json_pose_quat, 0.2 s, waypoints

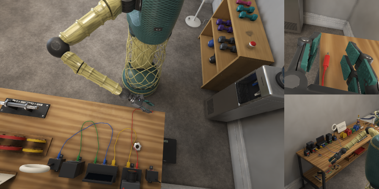R 691 -60 76, 37 83 -42, 91 -41 0, 51. Base. Camera 964 -250 1055, -36 13 -92, 8 99 11
{"arm": {"position": [0.691, -0.060, 0.076], "rotation": [0.290, -0.707, -0.458, -0.453], "gripper": 0.051}, "base": [0.000, 0.000, 0.000]}

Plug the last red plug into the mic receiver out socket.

{"arm": {"position": [0.694, -0.055, 0.063], "gripper": 0.024}}
